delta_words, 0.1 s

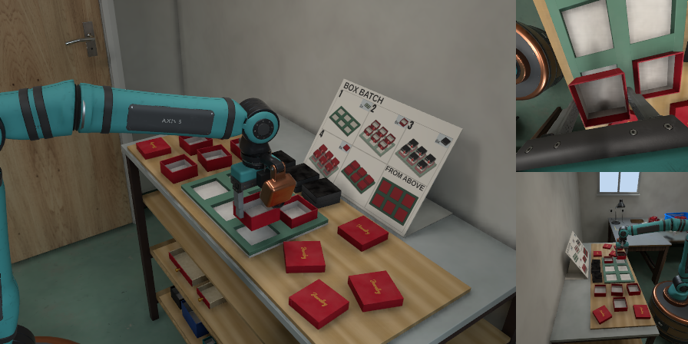R -5 679 1003, 0 100 0, 83 0 55, 81. Camera 780, 0 50 86, 100 0 0

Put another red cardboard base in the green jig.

R right 1 down 9 close 2
